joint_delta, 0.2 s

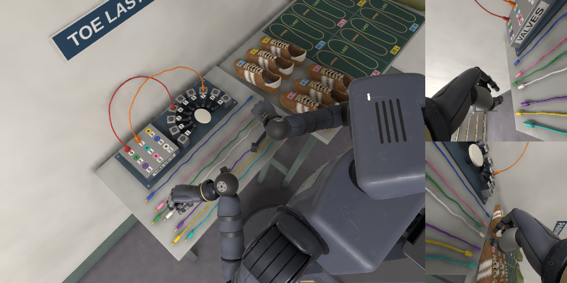R joints 22 30 -58 127 -20 -115 39, 416 -200 111, 4 -56 -82, 100 -4 7, 5, tips 15 33 124, 16 60 125, 6 44 74, -10 40 66, -21 39 59. L joints -5 17 -30 129 -49 -105 26, 378 286 109, -7 61 -79, -91 -36 -20, 4, tips 15 -33 125, 16 -61 126, 7 -44 74, -9 -40 66, -21 -39 60. Torso joints 774. Base. Camera 110 329 1056, 35 -29 -89, -69 -73 -3

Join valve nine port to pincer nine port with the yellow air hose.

R445479481486402500433501t500500500i500500501m500500500r500500500l501500500 L428494514508470562432501t500500500i500500500m500500500r500500499l499500499 B500500500
